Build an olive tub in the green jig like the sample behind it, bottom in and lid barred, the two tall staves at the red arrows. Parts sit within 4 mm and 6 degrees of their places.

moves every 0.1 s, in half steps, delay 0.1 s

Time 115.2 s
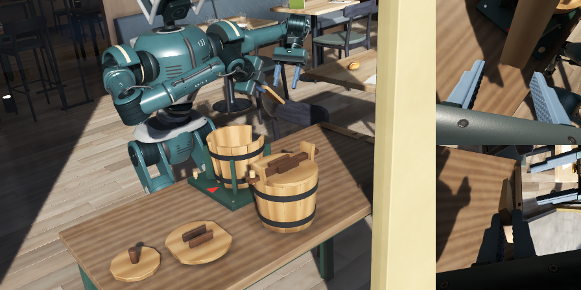C524 R526620611542565564544424548011e433603556 L548629638472586457410493544055e570599734

R494476469479524545500 L588562572535450503500
R494476471477530546500e532412524 L589562574533450499500
R494480473474532544500e531416530 L588560572532450497500
R495484475472532543500e538428537 L588560572530450496500
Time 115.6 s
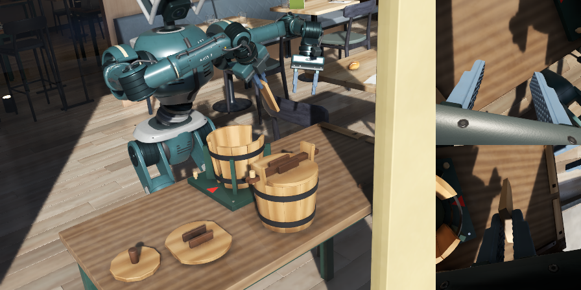C524 R524615605528584546573450547011e439587559 L566642654483594472402484506055e564597743

R497488476472532541500e541436542 L588558570529450494500
R499494476469534537500 L588558570527448492500
R499496478468534533500 L584562568525448491500
R500500482471532528500 L571568559520456490500
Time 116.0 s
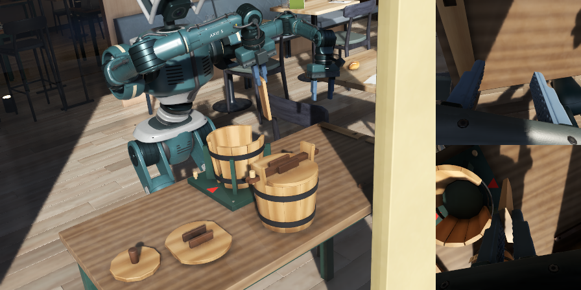C524 R523612599509597522593484533011e448572568 L585655669493599489407489466055e562596745

R499502484474526524500 L556572546516466490500
R500504488479520517500 L534566526509480494500
R500504492484514511500 L512552510504492497500
R499502496491508506500 L502528502
